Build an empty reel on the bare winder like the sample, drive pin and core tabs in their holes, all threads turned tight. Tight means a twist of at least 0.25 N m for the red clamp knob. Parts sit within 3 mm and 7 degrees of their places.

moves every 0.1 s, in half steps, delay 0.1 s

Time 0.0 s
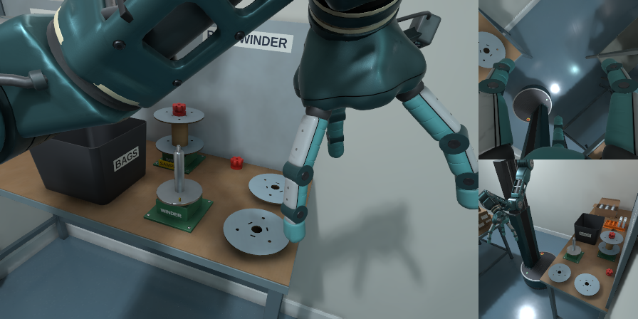C528 R531534310533594499498500400148t500416653i573542653m427542653e456514301

hold
R500506506498494498500t500506500i495497500m505497500
R501516516496486494500t500512500i490494500m510494500
R500528524493480490500i490494500m510494500
R500534530491474487500t500509500i491495500m509495500
R499538534489468485500t500506500i491495500m509495500
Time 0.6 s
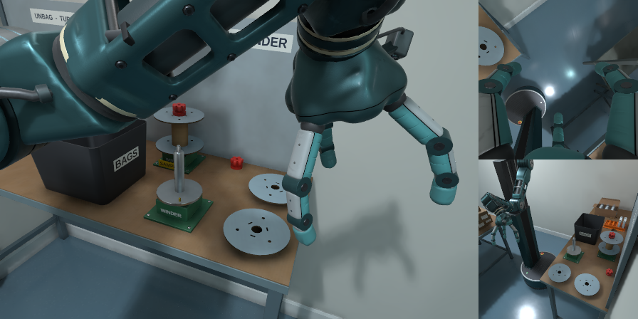C528 R532539315539592500513495401126t500428653i562536653m438536653e454517304

R499536534489466485500t500505500i491495500m509495500
R496536532489468487500t500505500i491495500m509495500
R494534533489468487500t500507500i491495500m509495500
R494534531489468487500t500508500i490495500m510495500
R492534531489468487500t500508500i490494500m510494500
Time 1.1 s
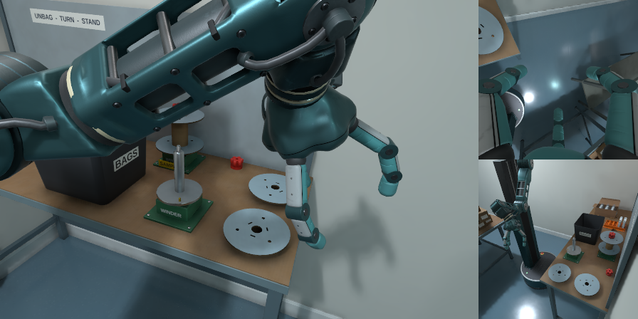C528 R531548323550587504539482409103t500437653i550529653m450529653e450521307

R492532531489468487500t500508500i490494500m510494500
R490532531489466487500t500508500i490494500m510494500
R490532529489468487500t500508500i490494500m510494500
R490532529489468489500t500508500i489494500m511494500
R490530529489468489500t500511500i489494500m511494500
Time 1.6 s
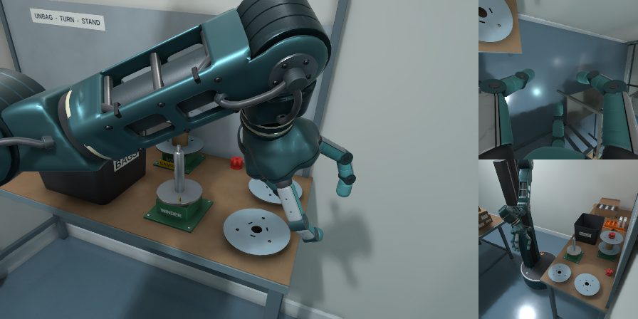C528 R529557331558581512561467428072t500449653i536521653m464521653e444526311

R488528527491468487500t500512500i490494500m510494500
R486528527491466487500t500512500i495497500m505497500
R488528527489466487500t500513500i496498500m504498500
R486528527489468487500t500504499i497498499m503498499
R486526527491468487500t500509497i486492495m514492495
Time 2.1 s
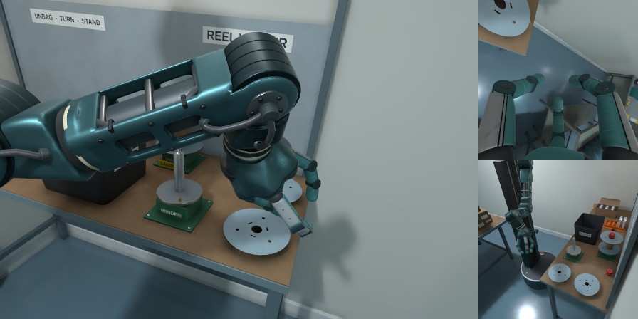C528 R526566340562574524576451456043t500468653i524514653m476514653e439529314

R484526525491468489500t500503500i499500500m501500500
R484526523489468489500t500506499i495497498m505497498
R484524525489466487500t500513496i488493494m512493494
R484524525491466487500t500501501i504502501m496502501
R484524523491468489500
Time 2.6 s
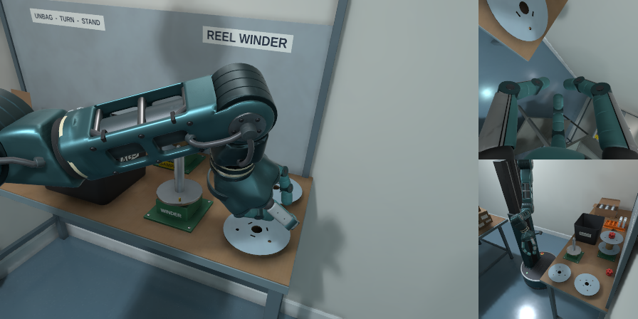C528 R522572347561570536578440483018t500478650i513508648m487508648e436531315

R484524523491468489500t500494503
R482524523489466487500
R482522521489466487500
R482520521491468489500
R482520521491468489500
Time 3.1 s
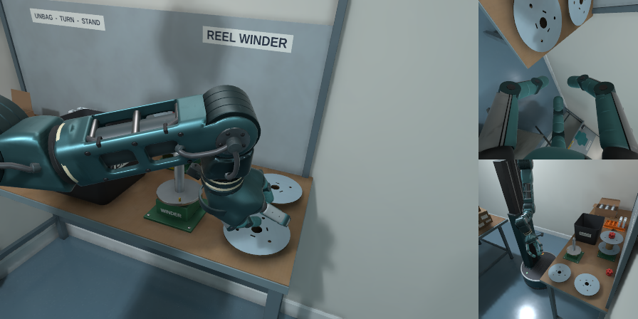C528 R516579354555567550570430516037t500473653i523513652m477513652e432533317

R480520522491466487500
R480520522491466489500
R480520522489466489500
R481518519489468487500
R481518519491468487500
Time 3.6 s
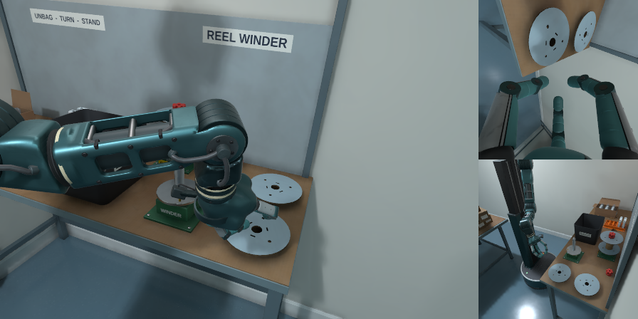C528 R511584360545566560552426543037t500473653i523513652m477513652e429534319

R479518520491466489500
R481516517491470491500
R485514515493474490500
R489508511496482494500
hold
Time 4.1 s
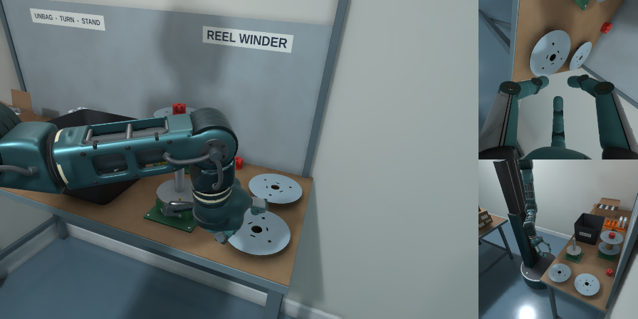C528 R506588365535567566532426559037t500473653i523513652m477513652e428535320

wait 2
R500500500
R500502500
R500512500e498512500
R500528500e498530500
R500542500e498542500
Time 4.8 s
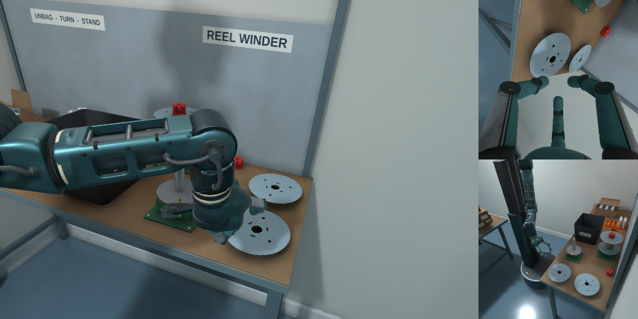C528 R506589365535567566532426559037t500473653i523513652m477513652e428536320

R500546500e498544500
R500540500e498542500
R500528500e498534500
hold
hold
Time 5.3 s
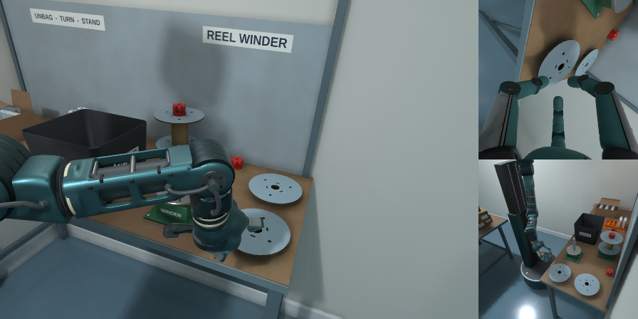C528 R506600365535567566532426559037t500473653i523513652m477513652e428547320

hold
hold
R500506500500500498500
R500528498506500496500
R500554498510500495500
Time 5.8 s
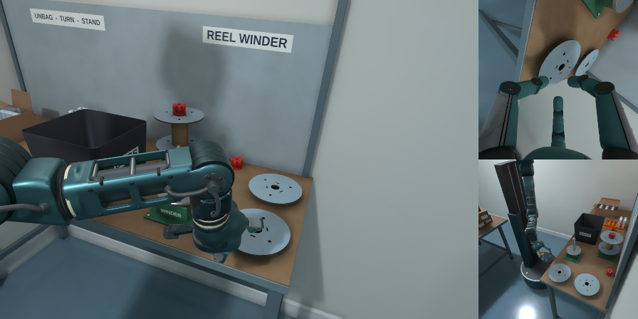C528 R506601365535567566531425559037t500473653i523513652m477513652e427547320

R502568502512500493500
R505566508512500493500
R511550519508502495500
R516530531504502498500
R517516535
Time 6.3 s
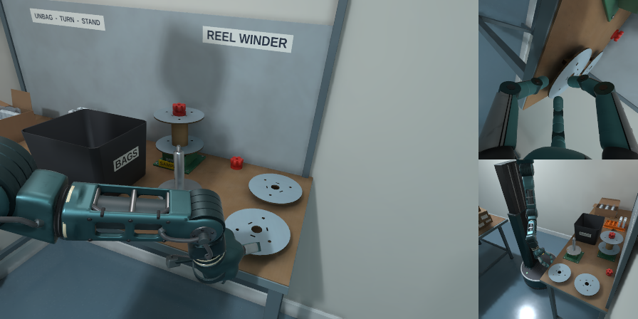C528 R507616367538558572527419551037t500473653i523513652m477513652e429546320

R516506529500500500500
R511500517
R503498508
hold
hold
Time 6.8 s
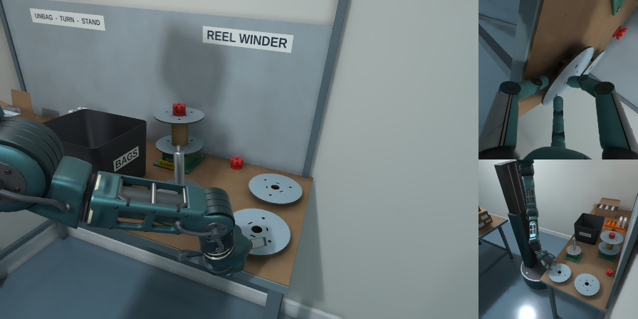C528 R511618373539557572527418551037t500473653i523513652m477513652e436543323

R500500500
hold
Rt500503500i498499500m502499500
Rt500505500i496498500m504498500
Rt500505500
Rt500505500i496498500m504498500
Rt500505500i496498500m504498500
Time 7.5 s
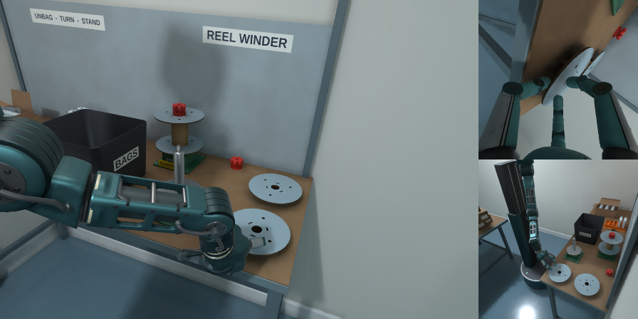C528 R511618373539558572527418551030t500477653i520512652m480512652e436543323

Rt500505500i496498500m504498500
Rt500505500i496498500m504498500
Rt500506500i496498500m504498500
Rt500506500i496498500m504498500
Rt500501499i496498500m504497500
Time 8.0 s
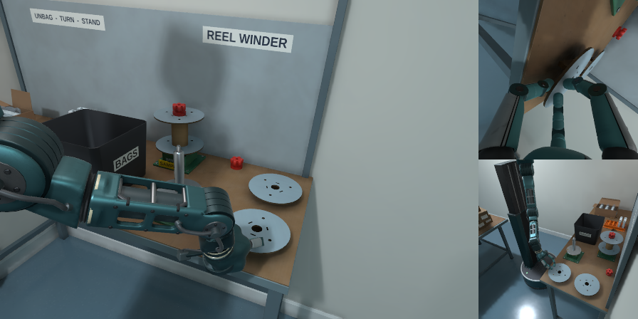C528 R511618373539558572527418551018t500484653i515509652m484509653e436543323

Rt500500499i495497500m505497500
Ri495497499m506496499
Ri494497499m506496499
Ri494497499m506496499
Rm506496499
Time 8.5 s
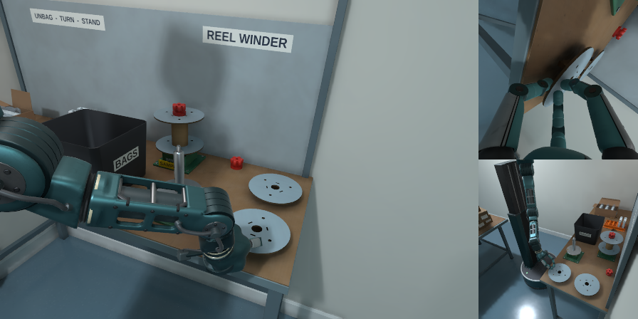C528 R511618373539557572527418551013t500482654i511506653m488507654e436543323

Ri494497500m507496499
Rt500509496i492495495m510494494
Rt500522489i478487483m524486482
Rt500533480i467481468m534480467
Rt500536477i466480466m535480464
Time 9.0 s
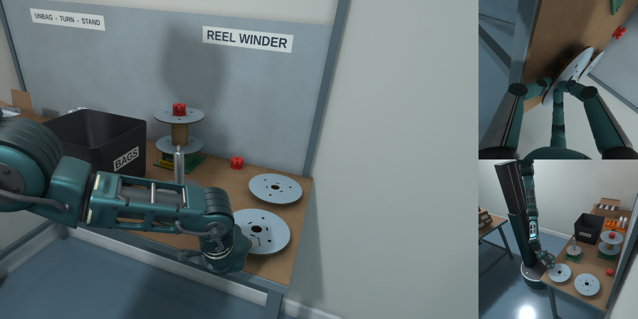C528 R511618373539557572527418550006t500481654i506503652m493504653e436543323

Rm535480465
R498504498
R498504500
R498502500498500502500
R498498498502500500500
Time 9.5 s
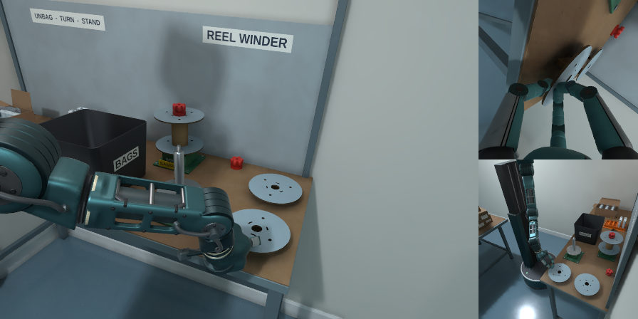C528 R511617373539555573526417549003t500483653i505503651m495503651e435543323

R498496498506500498500
R498492500508500497500
R498488500512500495500
R500482498517500491500
R498478498521500488500t500531479
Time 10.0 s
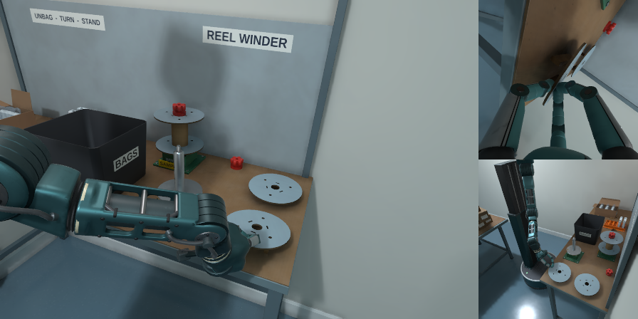C528 R511613373542546579521411540001t500486652i505503650m495503651e431546320

R498474498523500488500
R500468498525500486500
R500462498527500486500t500527481
R500458498527500486500
R500460500523500488500t500527482
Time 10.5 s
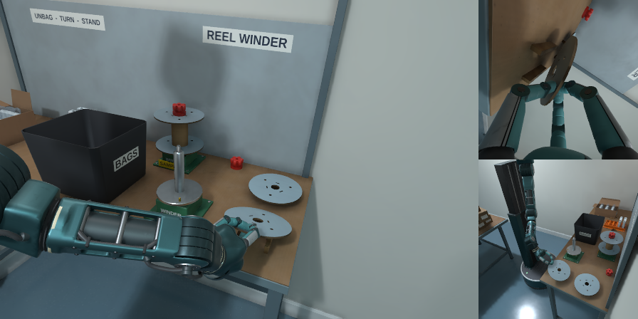C528 R511605373546523586511403520000t500488650i505503650m495503651e427548317

R504464506517498491500
R505470518516496493500
R514484547512496493500
R520492579510496495500
R505484592508500497500
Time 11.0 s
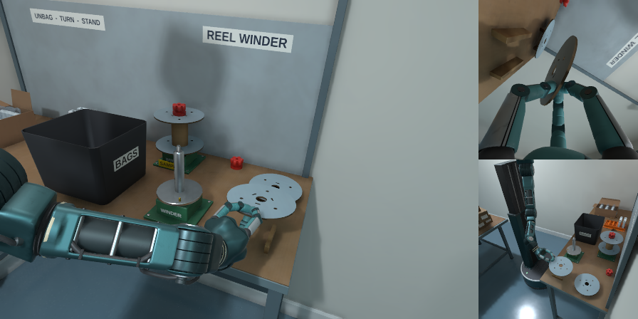C528 R513596381545504589502400503000t500488650i505503650m495503651e431545319

R480470586506506498500
R454456560504512498500
R440442533504516498500
R429434519504518498500
R421430514504520498500
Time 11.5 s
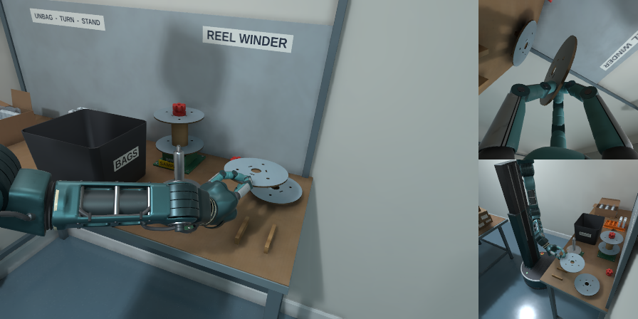C528 R506587397551500586500400500000t500488650i505503650m495503651e418551322

R413434511504522498500
R406440509504524496500
R402448509506524496500
R396458510506522496500
R394472508506520496500
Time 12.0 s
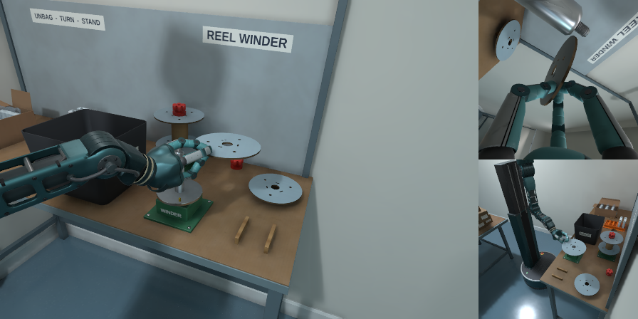C528 R481571400568497573498400498000t500488650i505503650m495503651e394555312

R394486504506518496500
R400498502504516496500
R418504498504512496500
R446504498504508498500
R474504498
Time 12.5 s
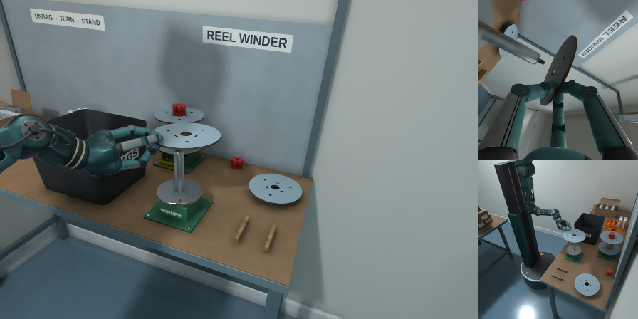C528 R454567400579492561493400496000t500488650i505503650m495503651e390554301

R492502501
hold
hold
hold
R500516500500498504500
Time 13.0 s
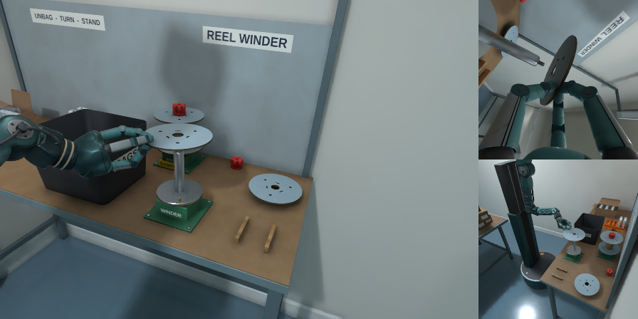C528 R451568400580492560493400495000t500488650i505503650m495503651e391554300

R502534502501498508500
R502540500499500508500
R500538500
R500540500
R500542502
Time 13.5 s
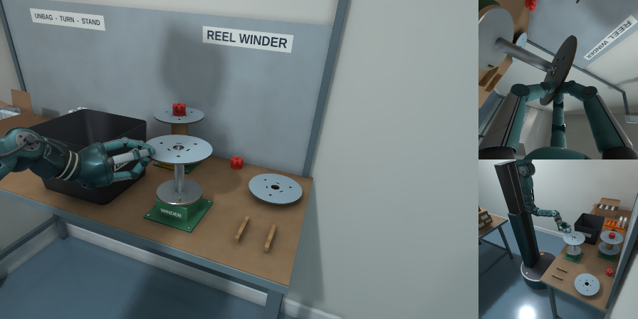C528 R451577400580496560498400496000t500488650i505503650m495503651e391554300

R500552500
R498562500
R498566500
R500566500
R500566500
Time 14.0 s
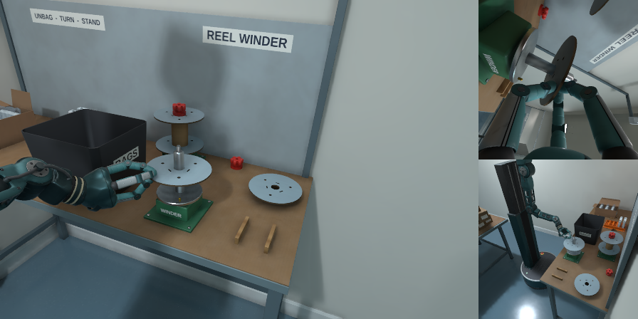C528 R451595400580496560498400495000t500488650i505503650m495503651e392555305

R500558500
R500544500
R500530500502500498500
R500524498
R500520500502498498500
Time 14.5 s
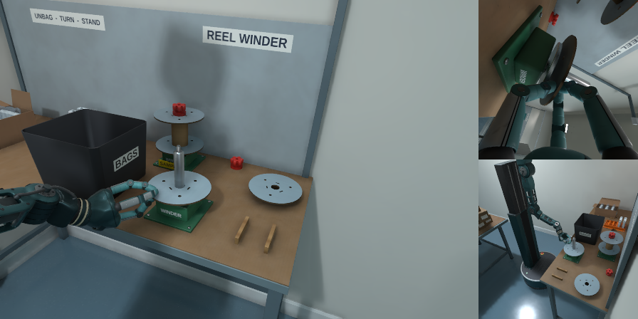C528 R451606400580494560497400495000t500488650i505503650m495503651e393555310

R500514500
R500508500
hold
hold
R498502498t500521487i474485477m527484476
R496502496t500507497i490494494m510494494
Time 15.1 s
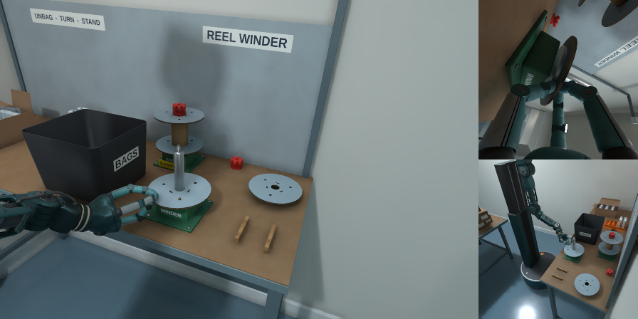C528 R451608400579493561496400494000t500488650i505503650m495503651e393555312

R496500496t500499500i501500500m499500500
R493500492t500499500
R481498483t500499499i501501499m499501499
R468490474498502502500t500499499i501501499m499501499
R464472473494502506500t500495500i506503500m494503500
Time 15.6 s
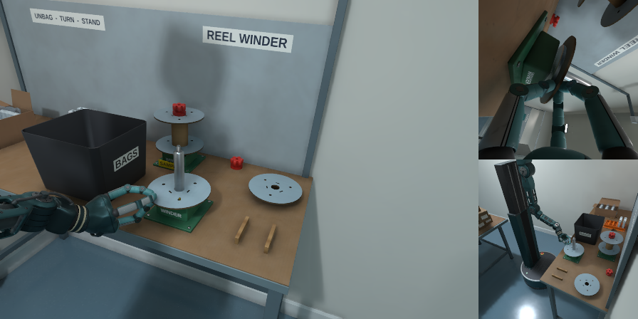C528 R449608399579493561496400494005t500485651i507504651m492505652e393555310

R466452476489500511500t500487501i513508501m487508500
R477444488480494502500t500482502i518510502m483510501
R490442501473490490500t500480501i520511501m481511501
R499442508471488484500t500481501i519511501m481511501
R499442512471488482500t500483500i517510500m483510500
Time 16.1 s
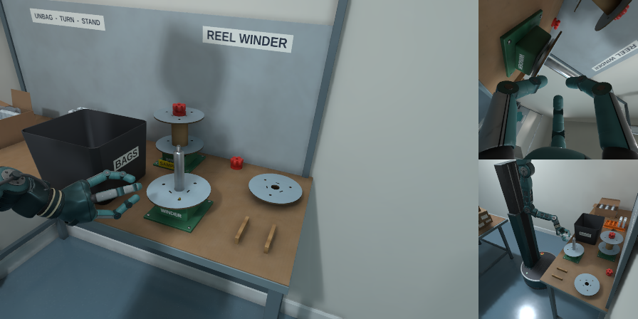C528 R441596394577504563498400509041t500468652i523513652m477514652e392554297

R501442512472486480500t500490500
R501444514473482482500t500497500
R501450514473482482500t500501500m498501500
R499454514473482482500
R497458516475480482500
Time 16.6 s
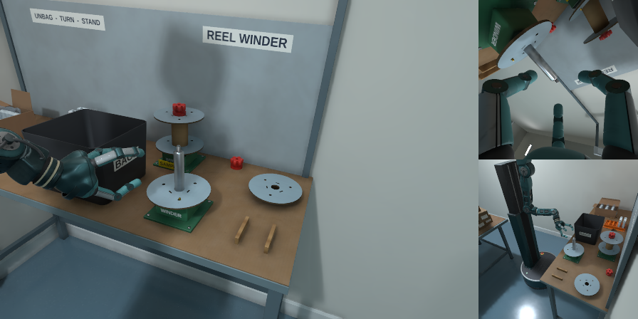C528 R441581398568511572479408534076t500453653i540523652m460523652e391554296

R495462516477478482500
R491468517479476482500
R487472517479474482500
R485476519479474482500
R483480519481474481500
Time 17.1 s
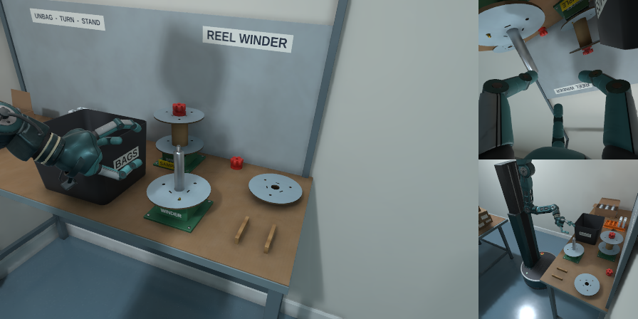C528 R439572402554518582455423546076t500453653i540523652m460523653e391554298

R481482519481474481500
R480484522483474481500
R478486522483474481500
R476488522483474481500
R476490522483474481500
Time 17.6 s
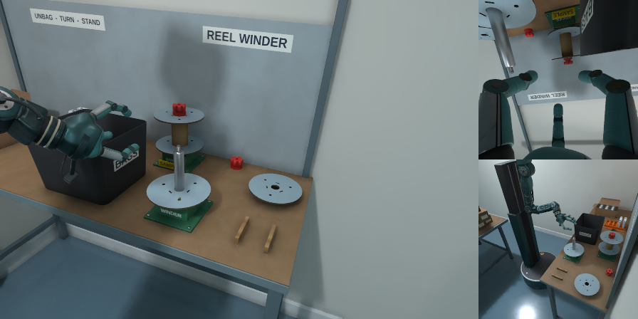C528 R433567408536526590432442544076t500453653i540523652m460523653e391554300

R478490522483474481500
R476490522483474481500
R476492522482472479500
R476492522482472479500
R477492520483474481500
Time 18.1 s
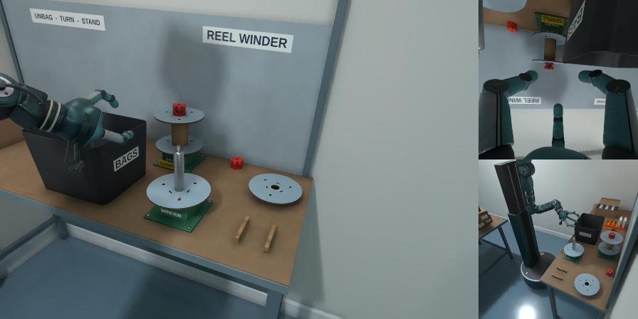C528 R426565414519537591413463533076t500453653i540523652m460523653e392555304

R475494520483474481500
R476496522483474481500
R476494522483474481500
R476496522482474479500
R474496522484472479500
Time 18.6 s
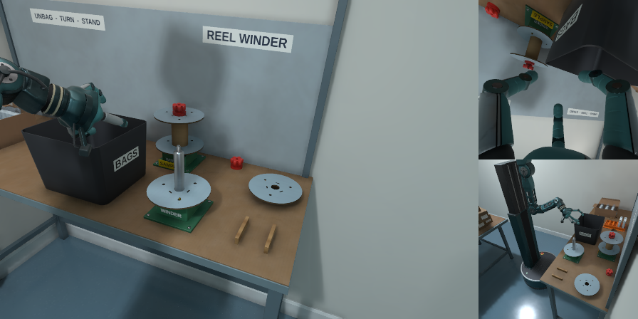C528 R418563420503551586402486512076t500453653i540523652m460523653e393555312

R473498520484472479500
R475498520484474479500
R476498522483474481500
R474500522483474481500
R473502520484474479500
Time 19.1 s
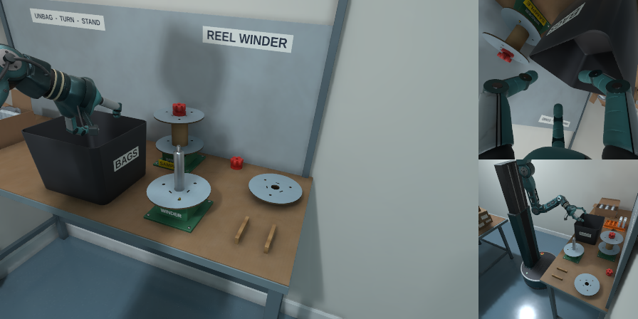C528 R411563425494563577401504489076t500453653i540523652m460523653e393555319

R473502520484472479500
R473500520484472479500
R473500520486474479500
R473502520486474479500
R473504520484472479500
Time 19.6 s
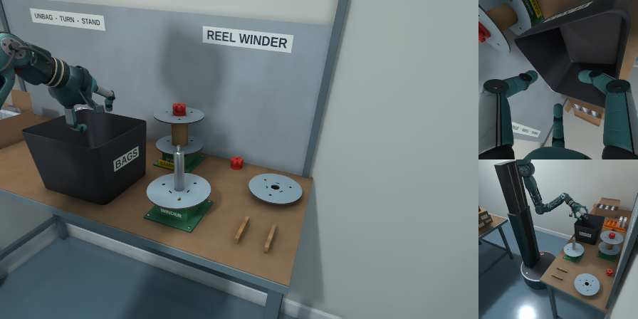C528 R403564431490576564411521461076t500453653i540523652m460523653e393553329

R475504518485474481500
R485502511491484489500
hold
hold
hold
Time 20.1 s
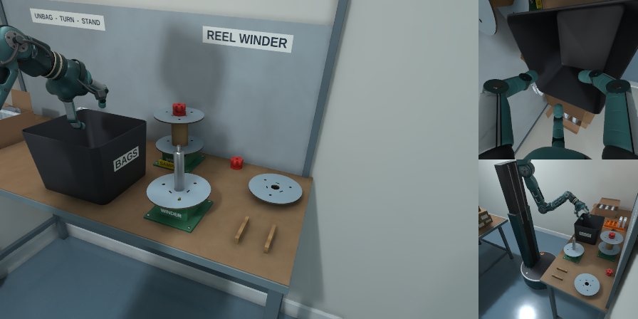C528 R399565434490583555421527445076t500453653i540523652m460523653e392552334

hold
R489502509493490492500
R477504518487478483500
R471504520484472479500
R473506520486472479500
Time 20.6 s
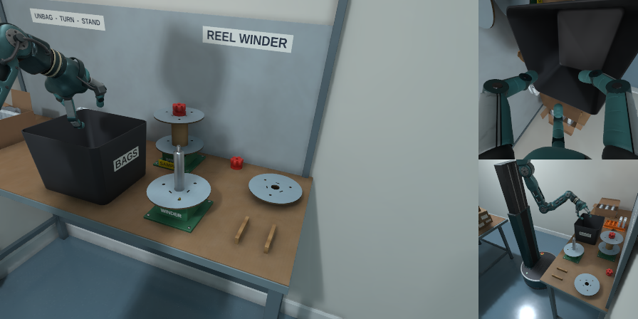C528 R397565436491586550427529438076t500453653i540523652m460523653e392551337

R473506518486472479500
R473504516486474479500
R477502516487478483500
R481504513489482487500
R490502507495488492500
